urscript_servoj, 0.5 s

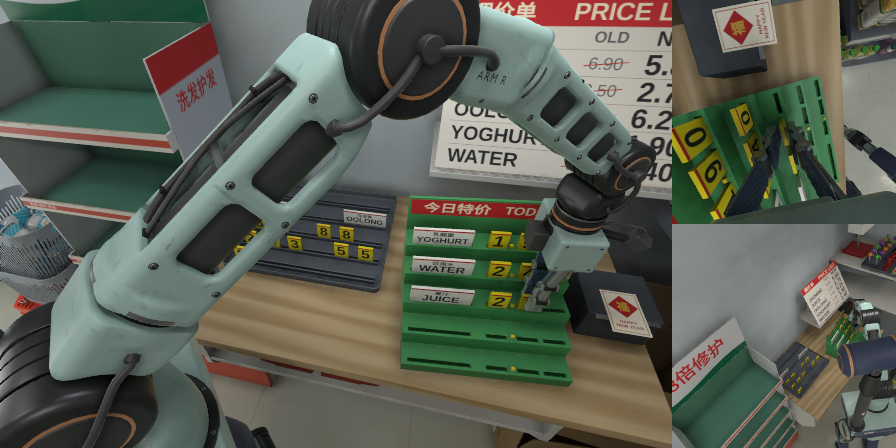R joints 3 49 -8 78 8 53 -153, 621 -81 122, 1 0 -100, -64 -76 -1, 15. Torso joints 437. Base. Camera 155 -230 658, 36 64 -68, 85 -53 -5
servoj([0.0519, 0.8545, -0.1399, 1.3594, 0.1371, 0.9295, -2.6669])
rq_move(227)
set_torso([0.437])
set_base([0.000, 0.000, 0.0000])

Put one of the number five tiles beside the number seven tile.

servoj([0.0253, 0.7626, -0.1443, 1.4228, 0.1187, 0.9460, -2.6388])
